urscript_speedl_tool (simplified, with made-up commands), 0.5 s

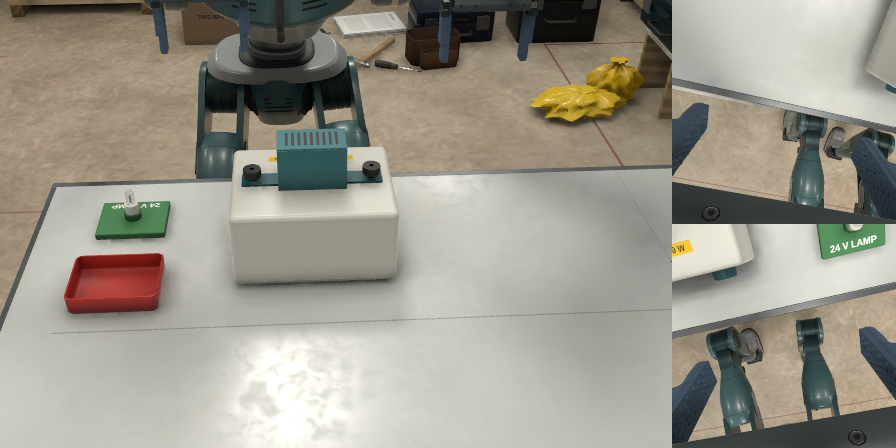R -200 516 1170, 0 100 0, -100 0 -6, 110. L 225 524 1158, 0 100 0, -100 0 -6, 110. Base. Camera 790, 0 59 81, 100 0 0

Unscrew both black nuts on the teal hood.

right: speedl(in_tool([0.000, 0.000, 0.000, 0.00, 0.00, 0.00]), a=5)
right: rq_move(0)
left: speedl(in_tool([0.000, 0.000, 0.000, 0.00, 0.00, 0.00]), a=5)
left: rq_move(0)
set_base([0.176, 0.088, 0.003])
